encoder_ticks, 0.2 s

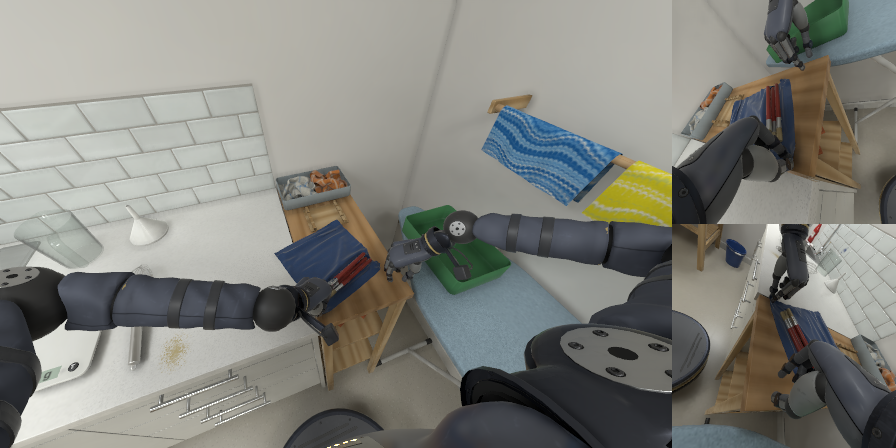R joints 48 83 -76 114 104 -39 -51, 393 -306 944, 0 0 -100, 41 91 0, 12, tips 14 27 124, 17 65 128, 6 44 74, -10 41 66, -22 39 59. L joints 79 16 -113 115 31 -54 72, 384 -81 930, 0 -1 -100, -63 77 -1, 0, tips 14 -40 125, 17 -51 126, 6 -45 63, -10 -43 56, -22 -41 51. Torso joints 798. Base. Head -20 46. Camera 126 -28 1511, 66 -24 -72, -34 -94 0
2598,2992,1187,3349,3230,1603,1467,12,14,27,124,17,65,128,6,44,74,-10,41,66,-22,39,59,2950,2227,758,3354,2401,1439,2871,0,14,-40,125,17,-51,126,6,-45,63,-10,-43,56,-22,-41,51,798,0,0,2048,1820,2568

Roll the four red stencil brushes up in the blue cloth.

2615,2964,1206,3319,3267,1534,1396,24,14,20,124,16,74,126,6,44,74,-10,41,66,-21,39,59,2950,2225,759,3350,2403,1439,2870,0,20,-77,105,24,-16,105,6,-45,63,-10,-43,56,-21,-41,51,798,0,0,2048,1820,2568
